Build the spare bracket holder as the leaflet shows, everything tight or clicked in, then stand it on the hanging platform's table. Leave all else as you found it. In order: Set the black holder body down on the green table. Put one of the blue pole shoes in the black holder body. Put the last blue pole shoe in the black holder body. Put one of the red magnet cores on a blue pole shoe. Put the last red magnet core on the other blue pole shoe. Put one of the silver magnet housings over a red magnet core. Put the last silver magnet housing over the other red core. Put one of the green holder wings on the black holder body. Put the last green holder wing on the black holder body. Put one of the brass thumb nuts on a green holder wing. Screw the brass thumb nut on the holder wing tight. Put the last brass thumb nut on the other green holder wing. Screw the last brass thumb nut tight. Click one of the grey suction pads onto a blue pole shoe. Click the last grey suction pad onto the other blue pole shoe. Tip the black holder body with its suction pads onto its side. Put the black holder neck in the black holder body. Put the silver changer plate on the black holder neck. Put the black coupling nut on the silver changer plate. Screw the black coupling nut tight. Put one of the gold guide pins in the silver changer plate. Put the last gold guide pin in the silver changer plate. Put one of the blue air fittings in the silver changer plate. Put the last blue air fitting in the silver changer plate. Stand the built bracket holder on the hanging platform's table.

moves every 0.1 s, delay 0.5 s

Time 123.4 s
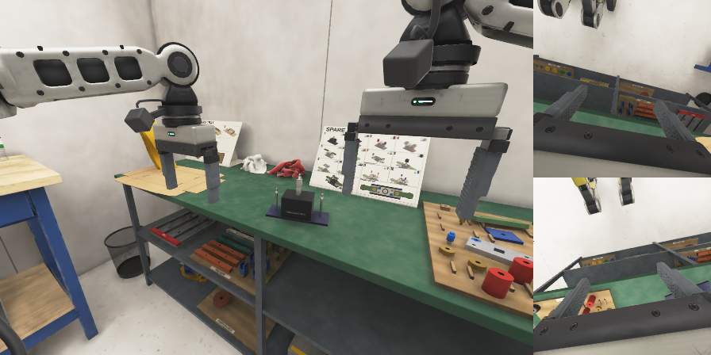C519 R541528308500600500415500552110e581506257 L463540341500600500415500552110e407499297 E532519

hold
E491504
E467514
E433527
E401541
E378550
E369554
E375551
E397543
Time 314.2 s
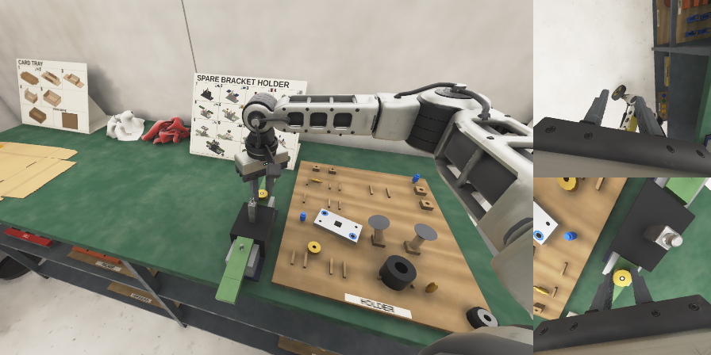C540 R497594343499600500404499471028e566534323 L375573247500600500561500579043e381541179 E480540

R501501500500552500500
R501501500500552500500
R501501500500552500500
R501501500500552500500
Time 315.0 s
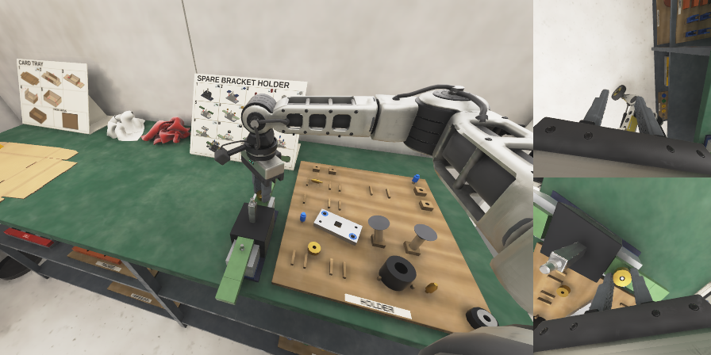C540 R496595343500600501472499596028e566535323 L375574247500600500561500579043e381541179 E480540

R501501499499553500500
R501501499500553500500
R501501499500553500500
R501501499500553500500
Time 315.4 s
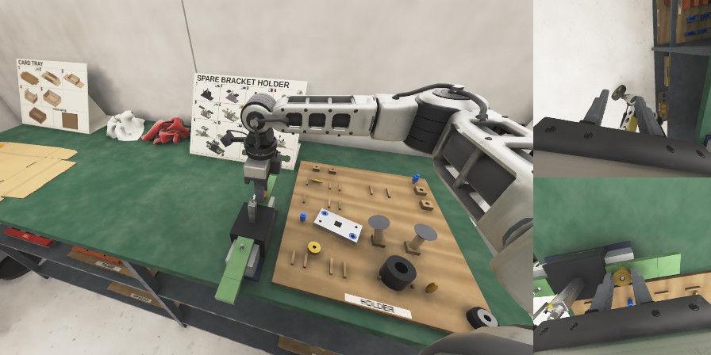C540 R496594343500600501548500588028e566534323 L375573247500600500561500579043e381541179 E480540

R500501500499553500500
R500501500499554500500
R500500501500554500500
R501500501500548500500e501496500
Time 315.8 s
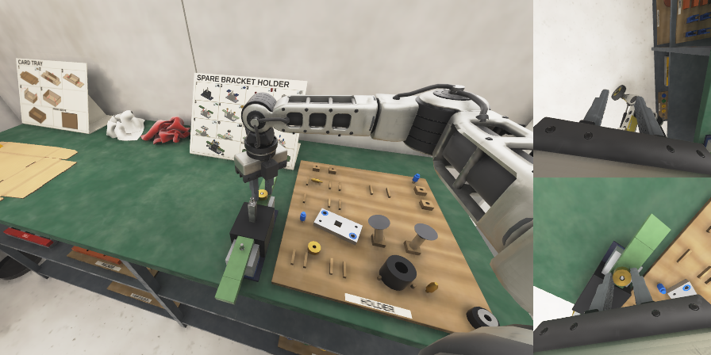C540 R496594343500600500593500537028e566535323 L375573247500600500561500579043e381541179 E480540

R501500500500530500500
hold
hold
hold
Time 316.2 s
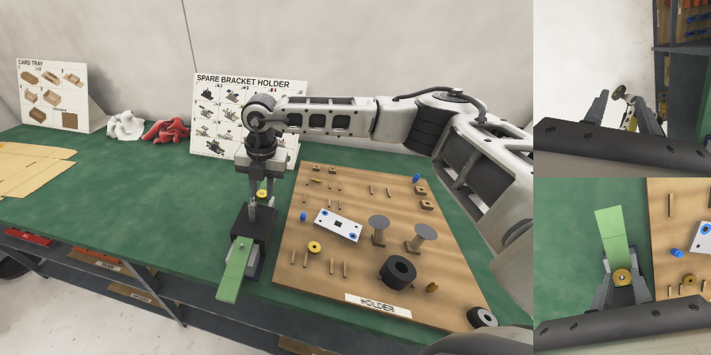C540 R496594343500600500588500452030e566536323 L375573247500600500561500579043e380541179 E480540

hold
hold
hold
hold
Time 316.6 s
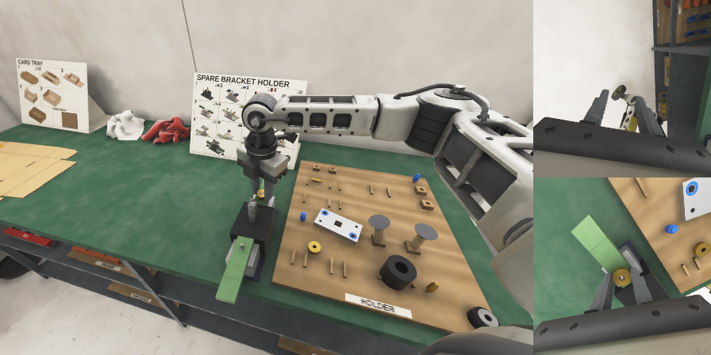C540 R497594343500600500578500438029e566534323 L375573247500600500561500579043e381541179 E480540

hold
hold
hold
hold
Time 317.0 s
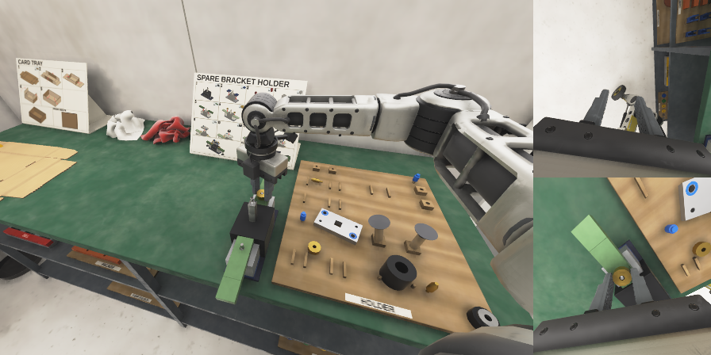C540 R496594343500600500578500438029e566534323 L375573247500600500561500579043e381541179 E480540

hold
hold
hold
hold
hold
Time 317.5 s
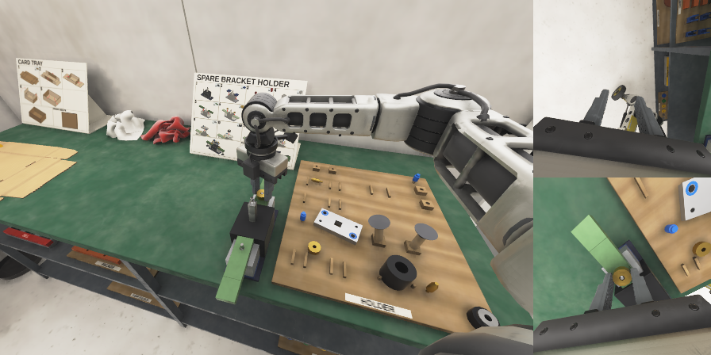C540 R496594343500600500578500438029e566534323 L375573247500600500561500579043e381541179 E480540

hold
hold
hold
hold
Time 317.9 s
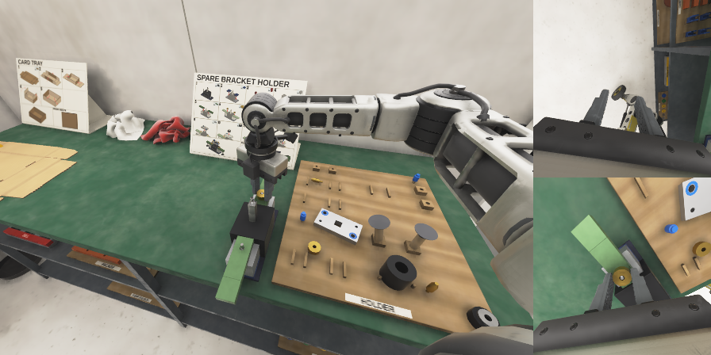C540 R496594343499600500578500437029e566534323 L375573247500600500561500579043e381541179 E480540

hold
hold
hold
hold
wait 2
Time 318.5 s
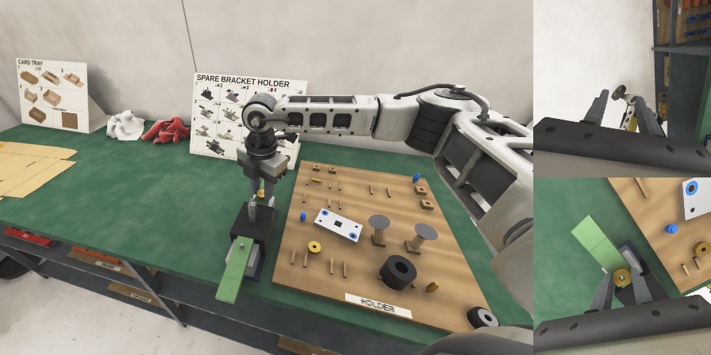C540 R496594343499600500578500437029e566534323 L375573247500600500561500579043e381541179 E480540

R500500500500501499515
R500500500500501499509
R501500500500500500500
hold
hold
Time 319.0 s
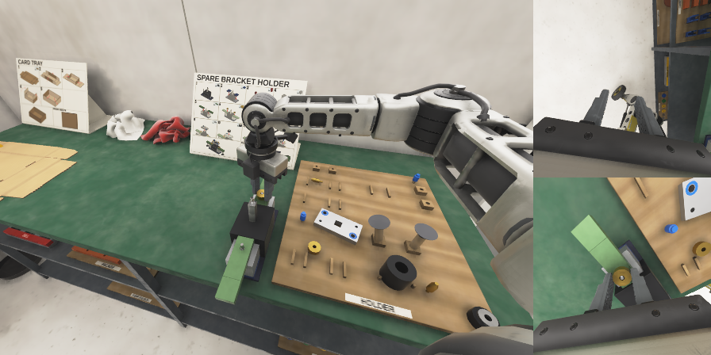C540 R496594343499600500578500437029e566534323 L375573247500600500561500579043e381541179 E480540

R500500500
R499499500
R499492500
R500484500
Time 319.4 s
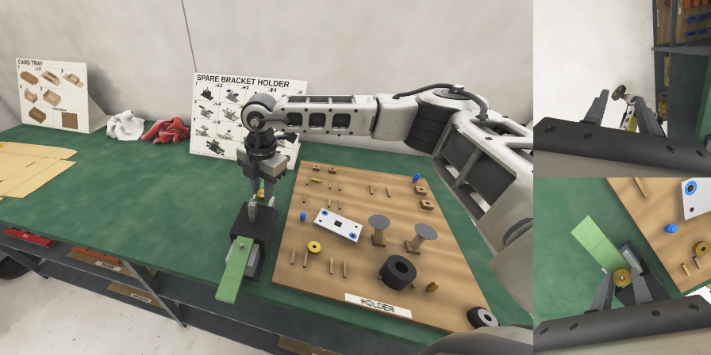C540 R497594343500600500578500437031e566534323 L375573247500600500561500579043e381541179 E480540

R500483500
R500485500
R500491500
hold
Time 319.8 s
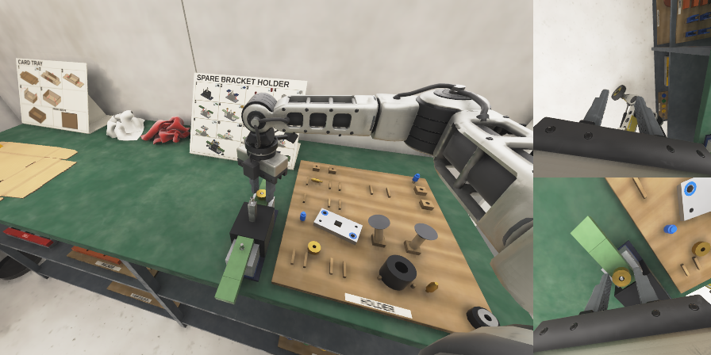C540 R497593343500600500578500437038e566534323 L375573247500600500561500579043e380541179 E480540

R500500500
hold
B500500499
B500500492
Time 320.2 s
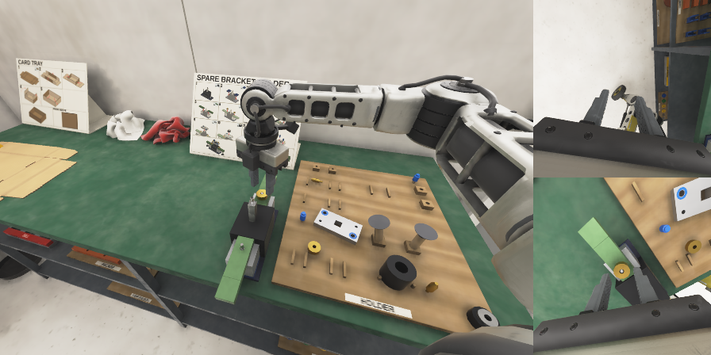C540 R497587343500600500578500437038e566531323 L375573247500600500561500579043e380541179 E480540

B500500478
L500500501 B500500463
B500500450
R501500500 L501500501 B500500440
R501500500 B500500434
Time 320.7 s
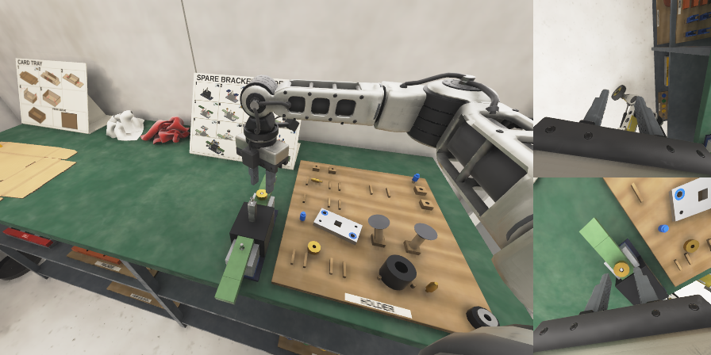C540 R497587343500600500578500437038e566531323 L375573247500600500561500579043e381541179 E480540

B500500431
B500500432
R500500500 B500500437
B500500445
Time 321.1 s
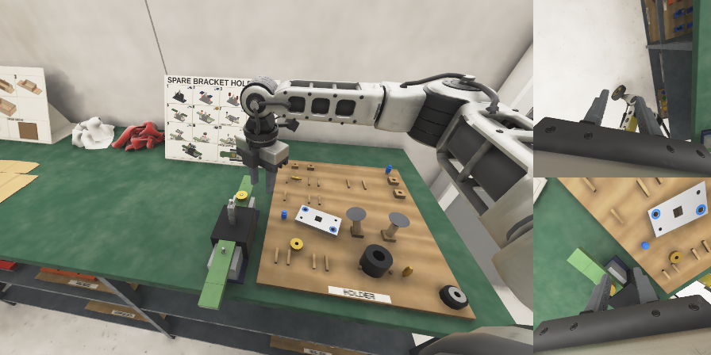C540 R497587343500600500578500437038e564531325 L375573248501600500561500579043e381541176 E480540

B500500456
B500500470
R499500500 B500500486
R498500500 L499500498
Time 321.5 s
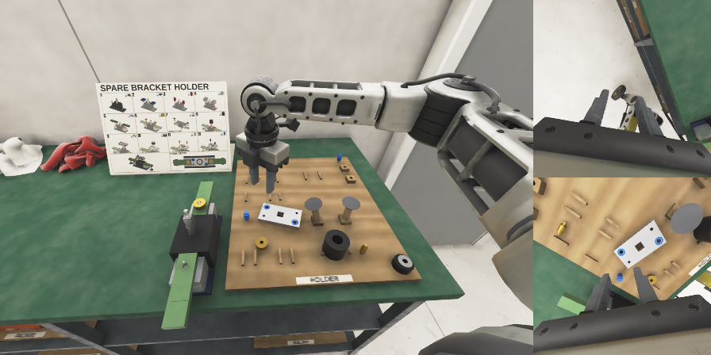C540 R497587343500600500578500437038e564531324 L375573248500600500561500579043e381541177 E480540

hold
L500500500
R501500500
hold
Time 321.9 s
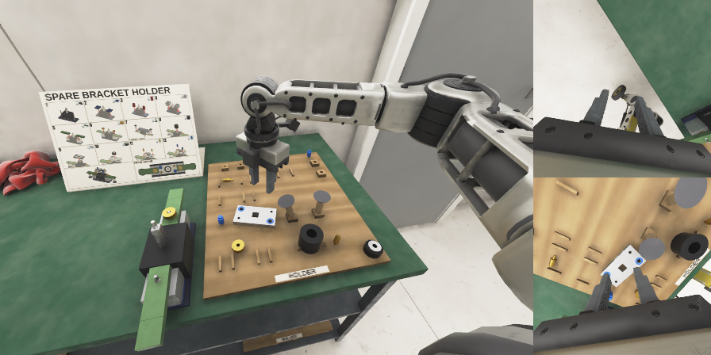C540 R497587343500600500578500437038e566531323 L375573248500600500561500579043e380541179 E480540

hold
R498502496500489500506
R496504492500477500500
R493506488500467500500
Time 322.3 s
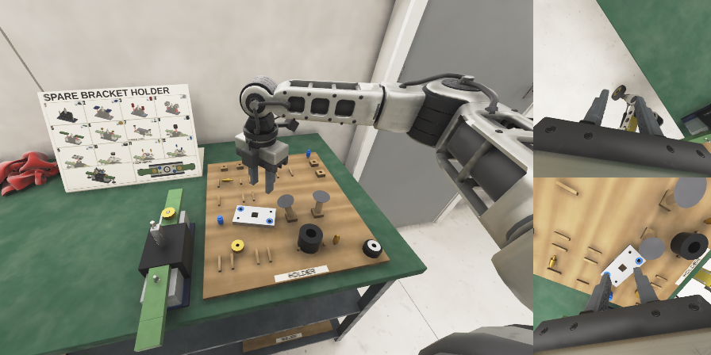C540 R497587343500600500578500437038e566531323 L375573248500600500561500579043e380541179 E480540

R492507486500460500500
R492507485500457500500
R492507484500456500500
R492507485500456500500
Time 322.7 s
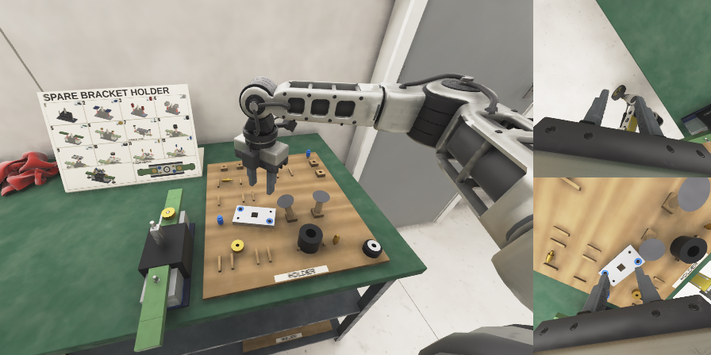C540 R496588341500600500587500451044e566532323 L375573248500600500561500579043e380541179 E480540

R492507485500456500500
R492507485500456500500
R492508485500456500500
R492508485500456500500e492500501
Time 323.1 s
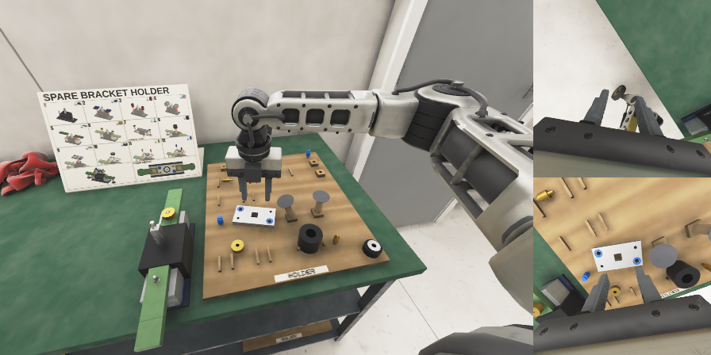C540 R492591335500600500599500513044e564533323 L375573248500600500561500579043e380541179 E480540

R492507485500456500500
R491506485500456500500
R492507484500456500500
R492507485499456500500
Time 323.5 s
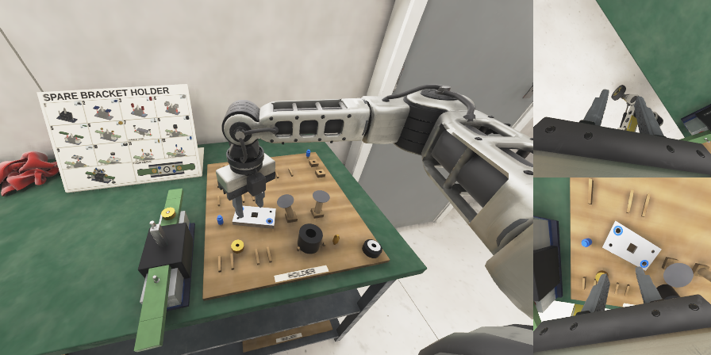C540 R489594328500600500569500572044e561535324 L375573248500600500561500579043e380541179 E480540

R492507486499458500500
R494506488500466500500
R496504491500476500500
R498502496500488500500
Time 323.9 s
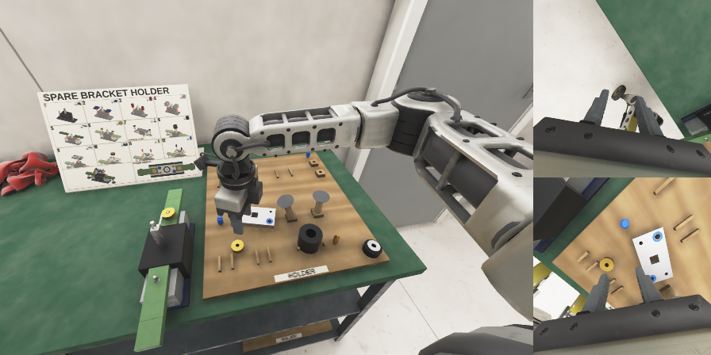C540 R485597321500600501509499600044e557536324 L375573248500600500561500579043e380541179 E480540

R499501499500496500500
R500500500
hold
R500501500
